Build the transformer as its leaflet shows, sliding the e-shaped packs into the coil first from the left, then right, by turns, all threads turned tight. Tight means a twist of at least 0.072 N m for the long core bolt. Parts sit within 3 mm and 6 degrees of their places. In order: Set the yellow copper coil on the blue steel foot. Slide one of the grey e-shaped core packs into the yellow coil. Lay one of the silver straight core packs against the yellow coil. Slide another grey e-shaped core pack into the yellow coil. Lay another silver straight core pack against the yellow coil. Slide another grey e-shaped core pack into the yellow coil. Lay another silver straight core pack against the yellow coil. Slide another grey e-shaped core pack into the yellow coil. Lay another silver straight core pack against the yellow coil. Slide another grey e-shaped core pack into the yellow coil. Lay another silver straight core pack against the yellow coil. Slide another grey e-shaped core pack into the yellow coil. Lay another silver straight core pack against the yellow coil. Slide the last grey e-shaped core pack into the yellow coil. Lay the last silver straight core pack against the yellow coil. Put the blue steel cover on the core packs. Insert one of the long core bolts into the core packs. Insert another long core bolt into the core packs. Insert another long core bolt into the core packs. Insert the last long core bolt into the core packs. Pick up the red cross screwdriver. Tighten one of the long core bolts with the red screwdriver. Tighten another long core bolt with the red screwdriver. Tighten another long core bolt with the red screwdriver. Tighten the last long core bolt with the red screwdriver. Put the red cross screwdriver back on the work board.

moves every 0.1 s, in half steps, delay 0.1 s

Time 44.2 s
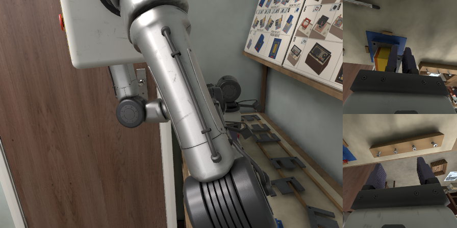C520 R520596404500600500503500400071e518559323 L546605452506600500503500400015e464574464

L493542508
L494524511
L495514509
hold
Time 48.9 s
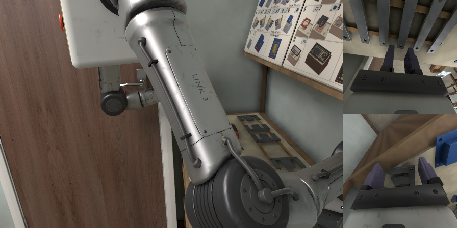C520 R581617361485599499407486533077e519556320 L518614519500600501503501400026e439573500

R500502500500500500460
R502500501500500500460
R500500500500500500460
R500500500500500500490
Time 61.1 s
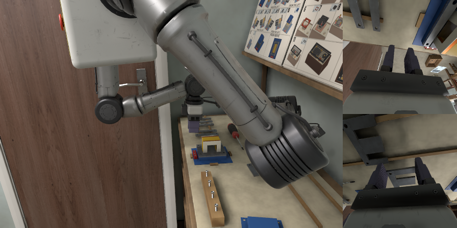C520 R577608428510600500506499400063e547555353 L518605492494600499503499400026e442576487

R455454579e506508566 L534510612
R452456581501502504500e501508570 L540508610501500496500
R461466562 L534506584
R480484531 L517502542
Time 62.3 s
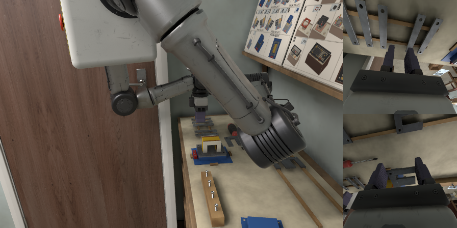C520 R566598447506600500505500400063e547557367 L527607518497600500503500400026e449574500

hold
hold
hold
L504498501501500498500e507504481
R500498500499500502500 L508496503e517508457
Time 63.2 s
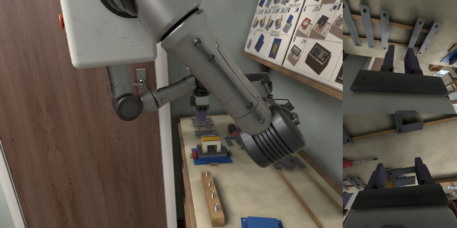C520 R566598447506600500505499400063e547556367 L528607519498600500503500400026e456576484

L491504497e517500457
L496502499499500502500
hold
hold
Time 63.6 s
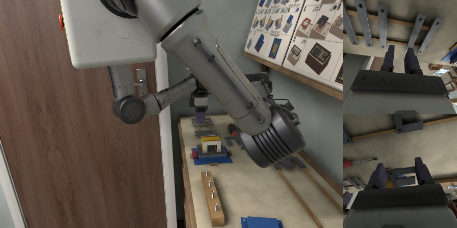C520 R566598447506600500505499400063e547557367 L526607518497600500503500400026e458576479

hold
R480492533 L523502542
R458486570501500504500 L546506584501498498500
R449486596 L560504611501498496500
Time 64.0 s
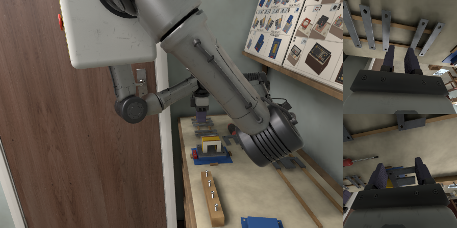C520 R562597453505600500505499400063e546557374 L531608526497600499503500400026e463575485

R447494596501502504500 L559506604501500496500
R446504585e478498586 L555516585
R447512583501502504500e476496580 L547524570501500498500
R453522579501500504500 L532524547
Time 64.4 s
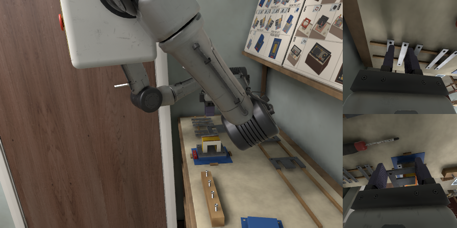C520 R551597472503600500504499400063e541557392 L543611545499600500503500400026e475571499

R456536569501500504500 L513522522501500498500
R464550547 L501516503
R474556525501500503500
R487548506
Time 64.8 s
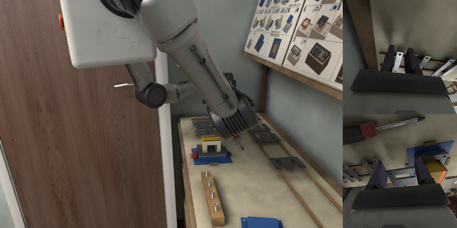C520 R544607483501600500503500400063e535558402 L544614548500600500503500400026e477570501

R495534496
R497518490
R499508491
R500502494
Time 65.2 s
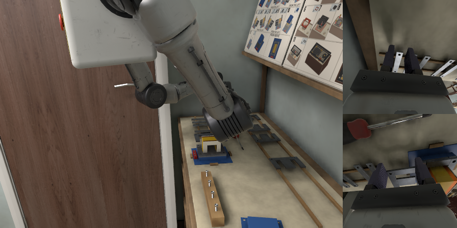C520 R543612482500600500504500400063e533559401 L544614548500600500503500400026e477570501

hold
hold
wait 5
R501498496
R502500494500502500500
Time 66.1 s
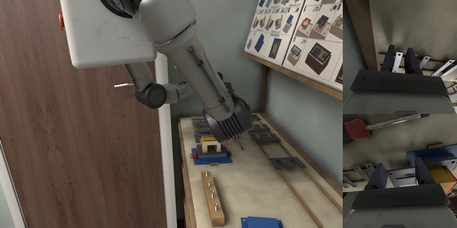C520 R543612482500600500504500400063e533559401 L544614548500600500503500400026e477570501

R503500491
R503502486500502500500
R503500484
R502500484
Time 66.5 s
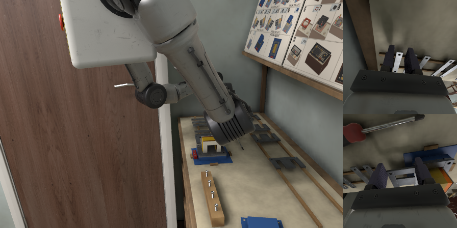C520 R544612479501600500502500400063e533560398 L544614548500600500503500400026e477570501

R500500483
R500502483
R498500487
R500498489
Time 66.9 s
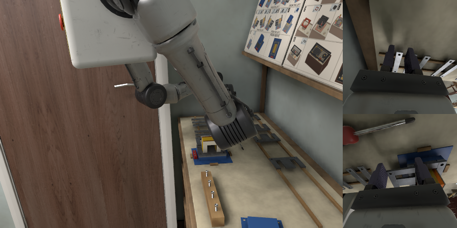C520 R544612476501600500502500400063e534561395 L544614547500600500503500400026e477570501

hold
hold
hold
R501500496e508498496
R500500489
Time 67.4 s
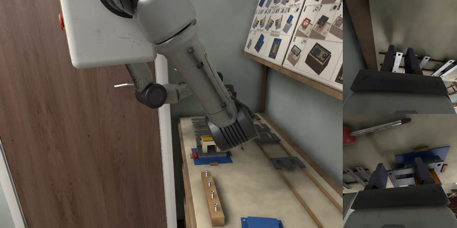C520 R544612475501600500502500400063e534561394 L544614548500600500503500400026e477570501

R501500479
R501500473
R501500468
R500498470
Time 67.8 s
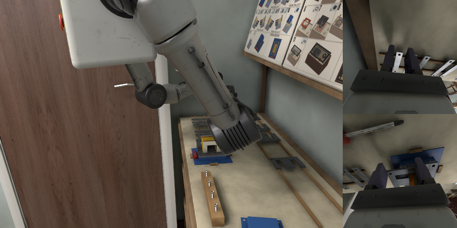C520 R544612470501600500502500400063e535563388 L544614548500600500503500400026e477570501

R500500475
R501502479
R501502485
R499500491
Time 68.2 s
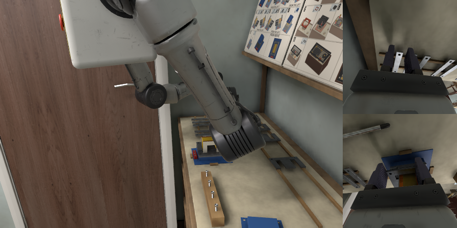C520 R544613465501600500502500400063e535563384 L544614548500600500503500400026e477570501

hold
hold
hold
R503500499
R501500498500500500510
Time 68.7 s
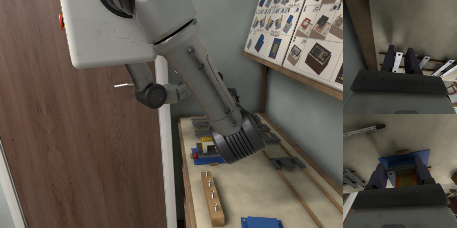C520 R544613465501600500502500400063e535564383 L544614548500600500503500400026e477570501

R501500498500502500508
hold
R500500500500500500500
hold
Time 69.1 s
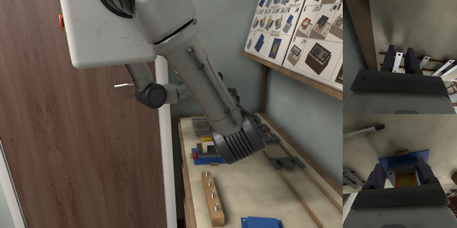C520 R544613464501600500501500400071e535564383 L544614548500600500503500400026e477570501

R504490499
R510480497500500500506
R529472485
R549472471
